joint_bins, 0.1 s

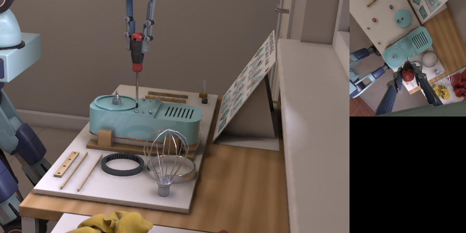R joints -14 18 -37 104 12 63 82, 457 -131 1029, -1 0 -100, 94 -33 -1, 31. Torso joints 329. Base. Camera 685 -1514 1366, -8 93 -35, 99 11 6

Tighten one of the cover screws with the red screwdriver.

135 127 136 128 126 128 88 40 128 128 128 128
